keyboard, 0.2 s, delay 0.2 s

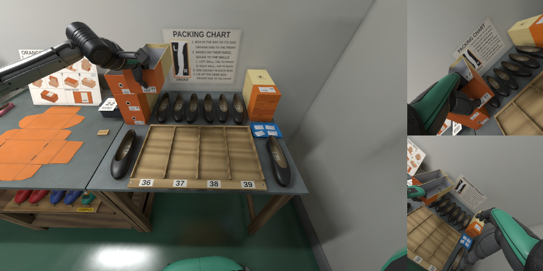R 96 -73 367, 0 100 0, -8 0 100, 96, tips 15 -12 123, 21 106 124, 4 106 125, -13 107 122, -28 104 102. L -201 256 506, 0 96 26, -21 26 -94, 0, tips 16 -40 123, 20 -53 126, 4 -52 124, -12 -49 122, -28 -50 110. Base. Head -5 41. Camera 541, 0 71 70, 100 -1 0

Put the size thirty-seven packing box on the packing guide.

L> d26 f34 s33
